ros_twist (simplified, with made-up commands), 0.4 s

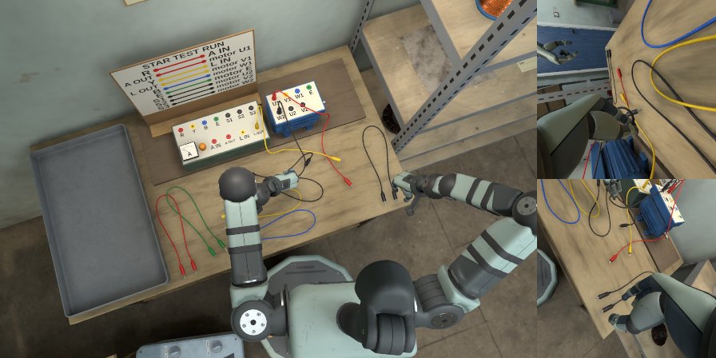R 383 -256 971, -29 -16 -94, 81 49 -33, 17, tips 13 19 104, 12 60 105, 6 36 62, -8 34 55. L 491 93 890, 64 -1 -77, 7 100 5, 0, tips 12 -35 105, 14 -42 105, 6 -37 55, -8 -35 48. Base. Camera 141 171 2268, 24 -1 -97, -6 -100 0

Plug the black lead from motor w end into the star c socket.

right_twist: {linear: {x: 0.000, y: 0.001, z: 0.000}, angular: {x: 0.00, y: 0.00, z: 0.00}}
right_gripper: {position: 0.017}
right_thumb: {thumb_x: 0.000, thumb_y: 0.000, thumb_z: 0.000}
right_index: {index_x: 0.000, index_y: 0.000, index_z: 0.000}
right_middle: {middle_x: 0.000, middle_y: 0.000, middle_z: 0.000}
right_ring: {ring_x: 0.000, ring_y: 0.000, ring_z: 0.000}
left_twist: {linear: {x: 0.004, y: 0.046, z: -0.046}, angular: {x: 0.00, y: 0.00, z: 0.00}}
left_gripper: {position: 0.000}
left_thumb: {thumb_x: 0.000, thumb_y: 0.000, thumb_z: 0.000}
left_index: {index_x: 0.000, index_y: 0.000, index_z: 0.000}
left_middle: {middle_x: 0.000, middle_y: 0.000, middle_z: 0.000}
left_ring: {ring_x: 0.000, ring_y: 0.000, ring_z: 0.000}
cmd_vel: {linear: {x: 0.000, y: 0.000}, angular: {z: 0.000}}
